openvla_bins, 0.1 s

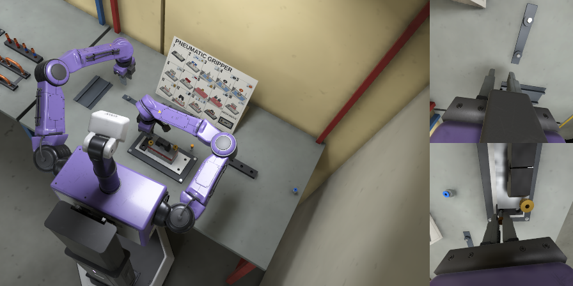R -281 -44 1624, -13 45 88, -35 81 -47, 12. L -406 -293 1742, -13 45 88, -49 74 -45, 29. Base. Camera 1547, 13 -45 -88

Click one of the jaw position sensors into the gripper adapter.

128 129 129 128 128 128 1 128 128 128 128 128 128 80 128 128 128
